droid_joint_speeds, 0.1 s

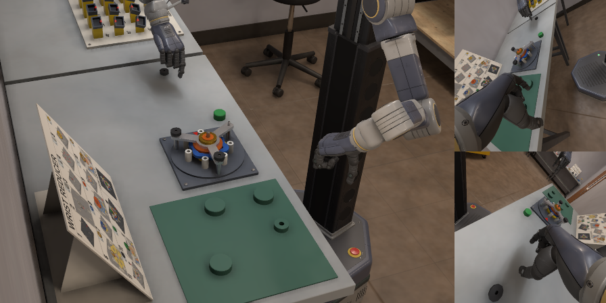R joints 93 65 -100 95 102 -76 -84, 345 -316 72, 1 1 -100, 12 99 1, 40, tips 15 10 124, 15 84 126, 6 44 74, -10 40 66, -21 39 60. L joints 76 40 -48 92 74 -114 -77, 376 356 133, 0 0 -100, -26 97 0, 50, tips 15 -2 125, 15 -90 125, 6 -44 74, -10 -41 66, -21 -39 60. Torso joints 660. Base. Camera 1349 1070 1125, -52 -58 -63, -77 64 4

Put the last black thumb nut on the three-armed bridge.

[0.07, 0.10, 0.05, -0.70, 0.15, -0.56, -1.12, 0.59, 0.000, 0.000, 0.000, 0.000, 0.000, 0.000, 0.000, 0.000, 0.000, 0.000, 0.000, 0.000, 0.000, 0.000, 0.000, 0.00, 0.00, 0.00, 0.00, 0.00, 0.00, 0.00, 0.48, 0.000, 0.000, 0.000, 0.000, 0.000, 0.000, 0.000, 0.000, 0.000, 0.000, 0.000, 0.000, 0.000, 0.000, 0.000, 0.000, 0.000, 0.000, 0.00]
